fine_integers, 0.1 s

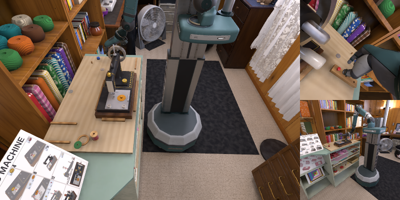R 47 -512 979, -2 -2 -100, -2 -100 2, 13, tips 15 27 124, 16 67 125, 6 44 74. Base. Camera 973 -258 1606, -66 0 -75, -2 100 2
4703,-51193,97935,31185,-393,-328,1307,1514,2727,12441,1577,6710,12525,608,4358,7448,0,0,0

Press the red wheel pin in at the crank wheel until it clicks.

5311,-51195,95784,31207,-275,-314,1474,1525,2611,12439,1565,6826,12527,568,4395,7386,20,0,-2
